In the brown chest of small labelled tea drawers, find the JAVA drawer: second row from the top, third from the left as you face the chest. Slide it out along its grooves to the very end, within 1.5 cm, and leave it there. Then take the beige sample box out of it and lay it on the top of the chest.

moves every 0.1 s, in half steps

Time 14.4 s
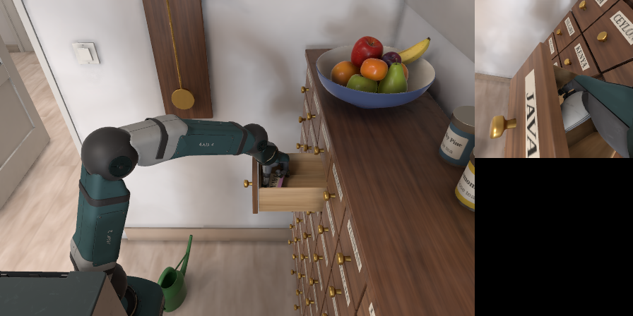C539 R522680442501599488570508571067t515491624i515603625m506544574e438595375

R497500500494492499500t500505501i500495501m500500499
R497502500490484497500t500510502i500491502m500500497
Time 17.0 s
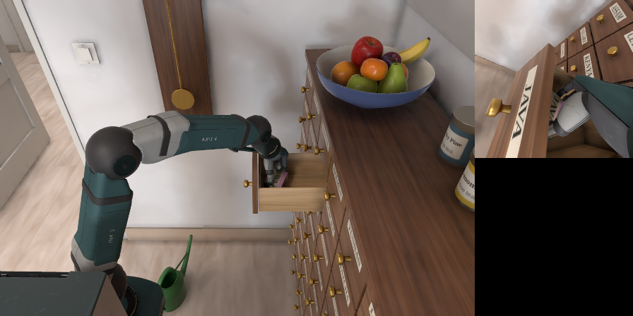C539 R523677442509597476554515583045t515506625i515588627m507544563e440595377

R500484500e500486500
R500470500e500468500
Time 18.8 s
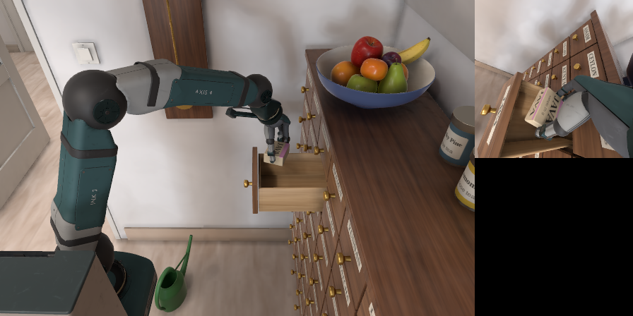C539 R523650442509597476554515583046t515506625i515588627m507545563e440568377

R503474490502502499500
R507448477502504496500
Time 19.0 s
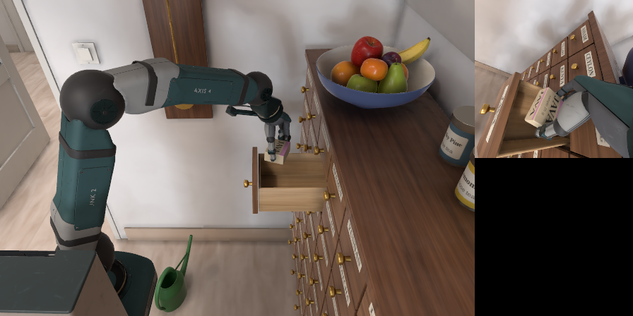C539 R524646440509597477555514582046t515506625i515588627m507545563e439567376

R511424461502506496500
R516410455502508496500
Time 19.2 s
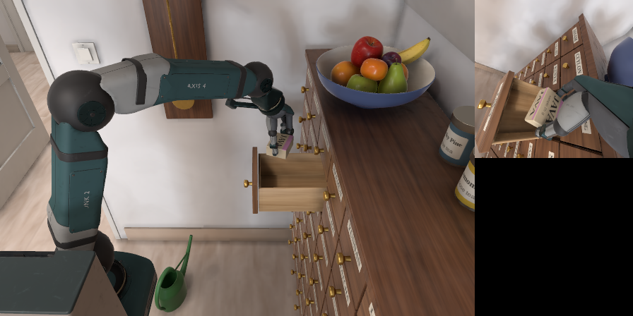C539 R525637436510597477558513581046t515506625i515588627m507545563e436566373

R525404448502510496500
R536404442502512496500
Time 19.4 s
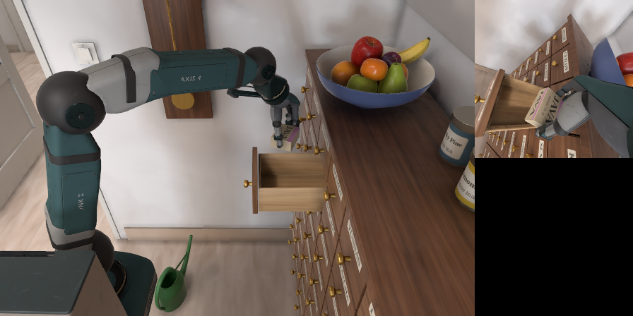C539 R528626430511597478561511578046t515506625i515588627m507545563e434565370

R549410439500514497500
R558420438500516497500
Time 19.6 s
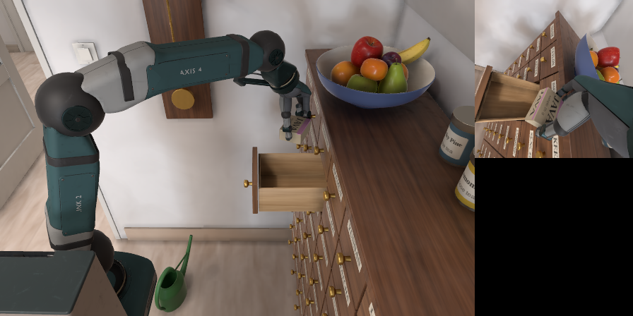C539 R533617424511597477566510575046t515506625i515588627m507545563e434565368

R570438436500518500500
R578454437498518501500
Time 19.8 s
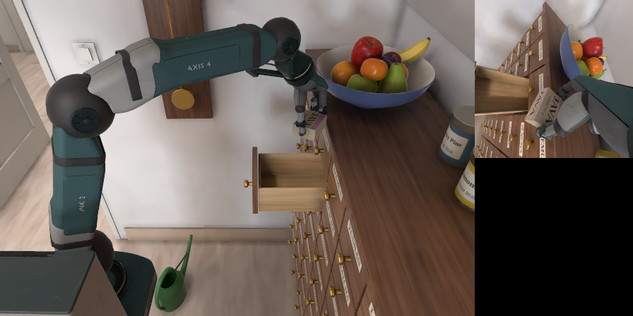C539 R541610417509597477571510570046t515506625i515588627m507545563e437566369

R589472442498518501500
R594488445500518503500
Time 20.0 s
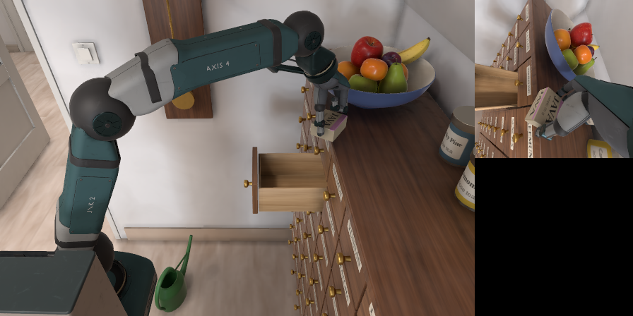C539 R551608411506597476575511565046t515506625i515588627m507545563e445568370

R598502447498516504500
R599514452498514504500
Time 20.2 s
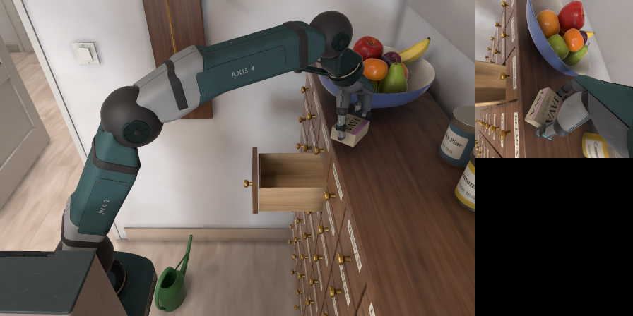C539 R561608406503597475579513560046t515506625i515588627m507545563e455573371

R588522460498512504500
R570522469500510503500
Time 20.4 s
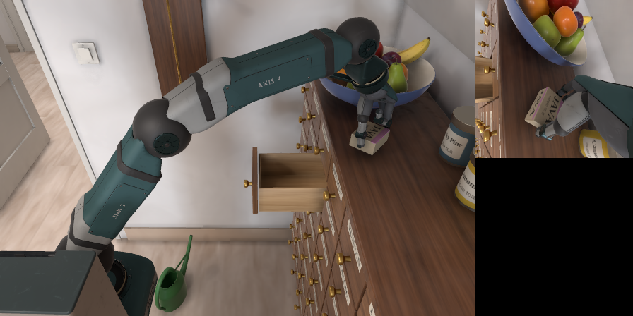C539 R568610403500597475581515557046t515506625i515588627m507545563e465580372

R544520479501506502500
R521518489500502500500
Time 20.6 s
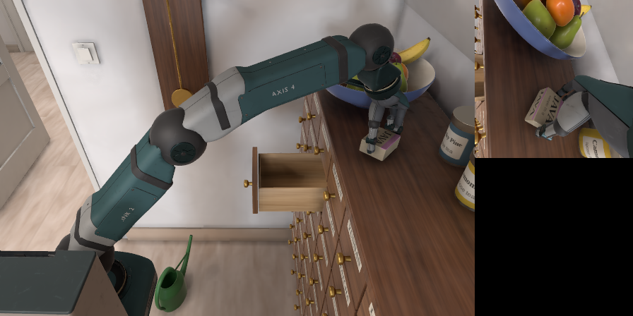C539 R574613401498597475582516555046t515506625i515588627m507545563e471585373

R506516495
R502514499
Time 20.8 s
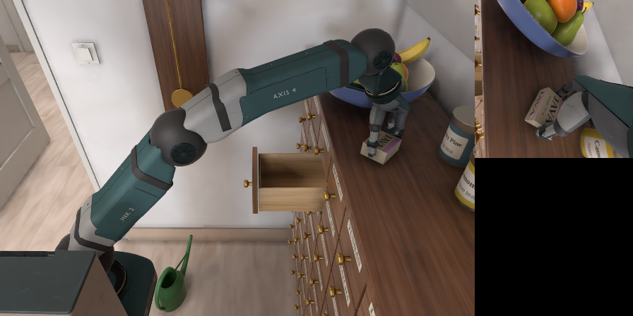C539 R574615400498597475582516555046t515506625i515588627m507545563e472585373

R500508500
hold
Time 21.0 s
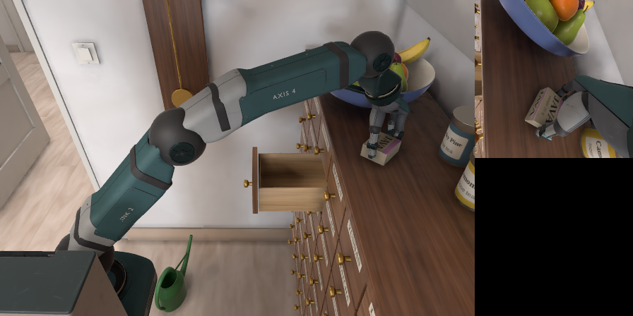C539 R575616400499597475582515555046t515506625i515588627m507545563e471585373

hold
hold
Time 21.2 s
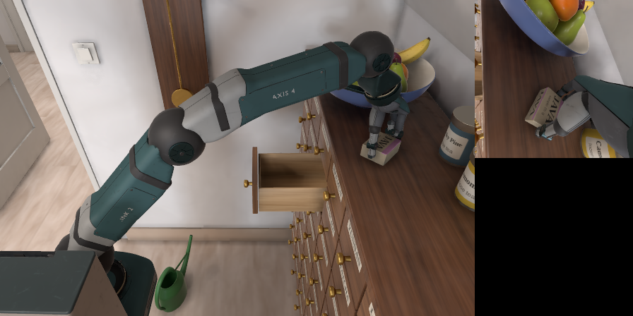C539 R575616400499597475582515555046t515506625i515588627m507545563e471585373

Rt499509500i501491500
Rt500503500i500497500
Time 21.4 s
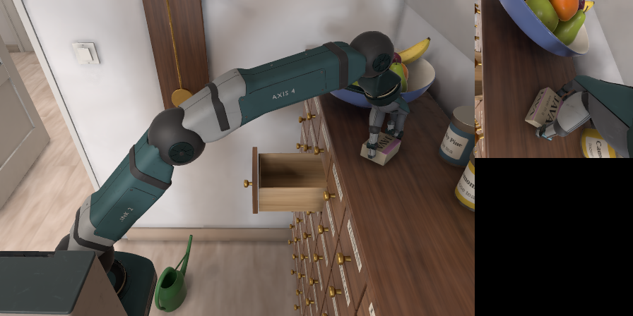C539 R574616400499597475582515555046t515506625i515588626m507545563e471585373

Rt500499500i500501500
Rt501497500i500503500
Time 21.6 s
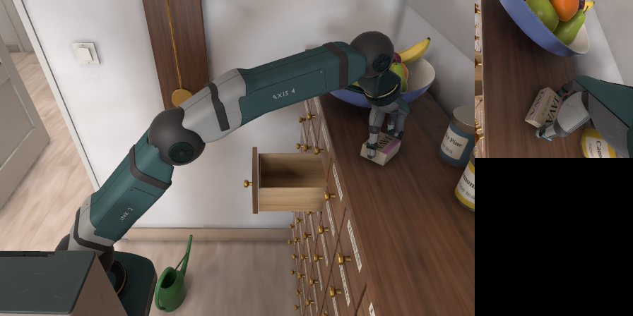C539 R574616400499597475582515555048t515504625i515590626m507545563e471585372

Rt500495501i500504501
hold
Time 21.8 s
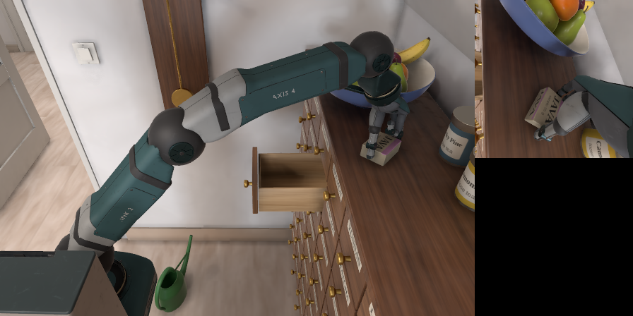C539 R574616400499597475582515555054t515501626i515594627m507545563e471585373

Rt500496500i500502500m500499503
Rt500496499i500503499m500499507
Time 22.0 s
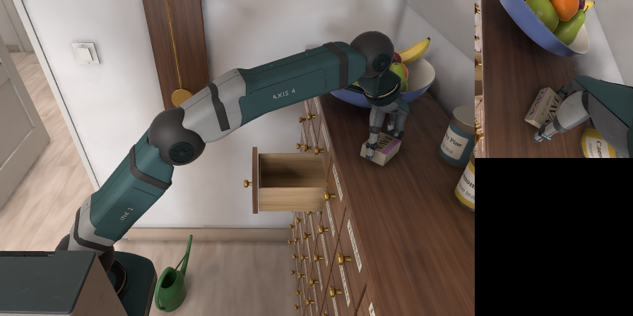C539 R574616400499597475582515555055t515499626i515594627m507545563e471585373

Rt500496499i500504499m500498507
Ri500506498m500500506
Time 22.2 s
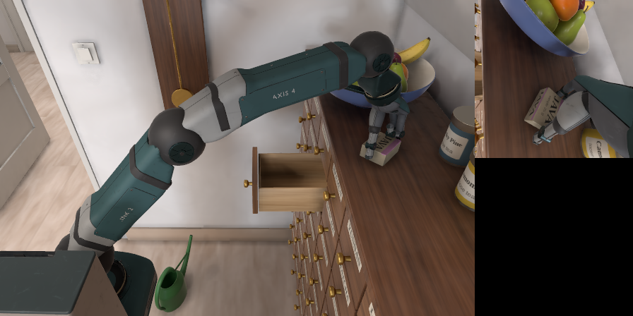C539 R574616400499597475582515555057t515496625i515594627m507543570e471585373

R500496500t500496499i500507498m499500506
R498482504500496497500
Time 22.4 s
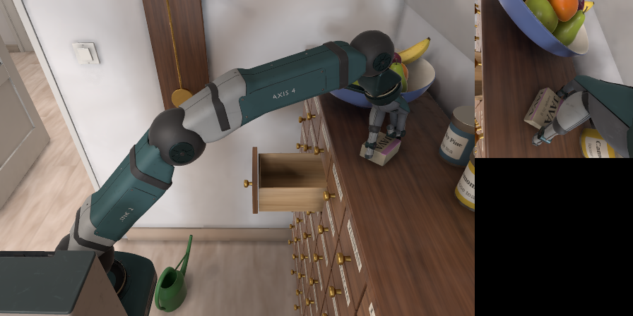C539 R575615400499597475582515555060t515494625i515595627m506543573e471585373

R495466506498492494500t500496499i500507498
R485452509498490491500
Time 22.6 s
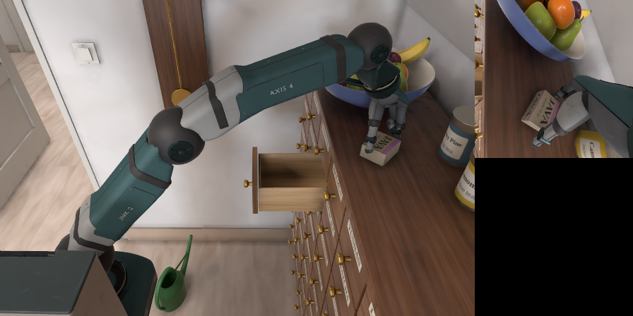C539 R574611401503596474580513558063t515492624i515597626m506543575e471584373

R472442509500490490500t500497499i500507498
R446438506501494492500
